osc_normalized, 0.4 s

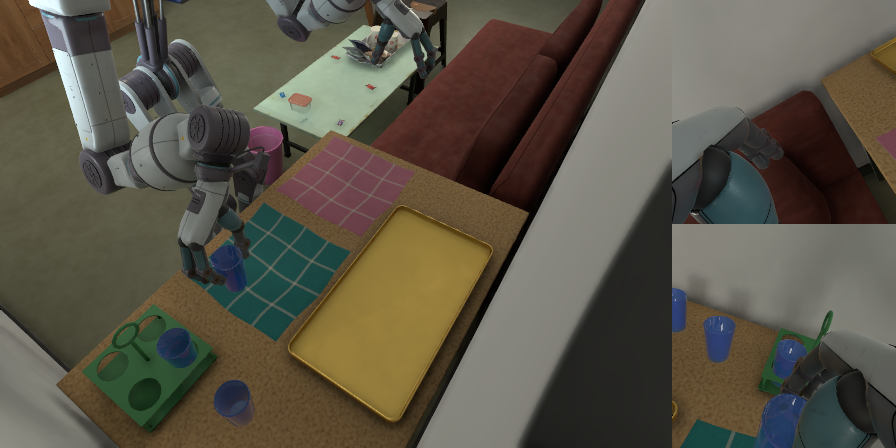R 488 -463 135, 26 -4 -96, -18 -98 -1, 48, tips 21 21 153, 30 88 154, 6 89 154. L 550 241 197, 0 0 -100, -100 0 0, 119, tips 21 14 152, 30 -130 154, 6 -130 154. Base. Camera 898 -771 811, -31 56 -77, 89 46 -2

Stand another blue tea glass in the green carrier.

[-0.373, -0.445, -0.002, -0.004, 0.002, -0.232, 0.44, 0.000, 0.000, 0.000, 0.000, 0.000, 0.000, 0.000, 0.000, 0.000, 0.000, 0.000, 0.000, 0.000, 0.000, 0.000, -1.00, 0.000, 0.000, 0.000, 0.000, 0.000, 0.000, 0.000, 0.000, 0.000, 0.000, 0.000, 0.000]
